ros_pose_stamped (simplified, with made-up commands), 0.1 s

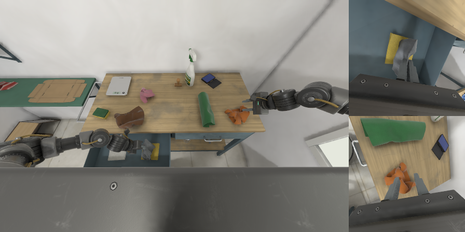R 521 -416 1020, 49 21 -85, 87 0 50, 38. L 332 205 814, 13 -41 -90, 1 -91 41, 4. Base. Head 0 59. Camera 118 0 1573, 52 0 -86, 0 -100 0
right_pose: {position: {x: 0.5214, y: -0.4155, z: 1.0203}, orientation: {x: 0.659, y: 0.700, z: 0.253, w: 0.109}}
right_gripper: {position: 0.0377}
left_pose: {position: {x: 0.3321, y: 0.2047, z: 0.8141}, orientation: {x: 0.976, y: 0.017, z: 0.065, w: 0.209}}
left_gripper: {position: 0.0037}
base: {forward: 0.0000, left: 0.0000, turn_left: 0.000}
head: {pan: -0.001, tilt: 1.028}

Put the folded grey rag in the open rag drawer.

right_pose: {position: {x: 0.5216, y: -0.4159, z: 1.0200}, orientation: {x: 0.659, y: 0.700, z: 0.253, w: 0.109}}
left_pose: {position: {x: 0.3323, y: 0.2258, z: 0.8036}, orientation: {x: 0.970, y: 0.017, z: 0.060, w: 0.235}}
left_gripper: {position: 0.0009}
